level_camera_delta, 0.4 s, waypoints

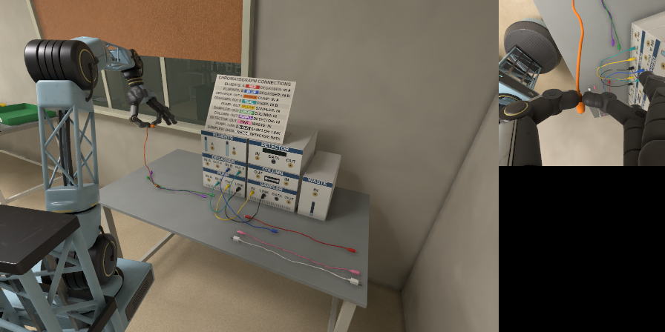R -419 352 1061, 29 94 -18, 71 -8 70, 3, tips 0 -16 157, 30 94 176, 0 10 160, -30 94 176. Base. Camera 774, 2 45 89, 100 -4 0

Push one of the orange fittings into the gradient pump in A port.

R542575507504432503497t500516490m500476484r500501500 B500500500
